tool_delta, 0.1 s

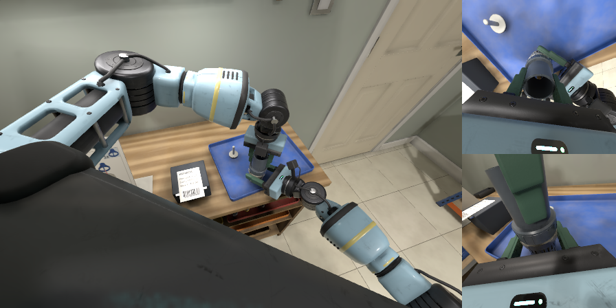R 86 537 350, -76 25 61, 63 1 78, 60. L 95 466 343, -2 100 1, 93 2 -38, 48. Base. Head 23 52. Camera 585, 0 78 62, 100 0 0

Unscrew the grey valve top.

R500500500500500500489 L500500500500500442490 B500500500 E500500
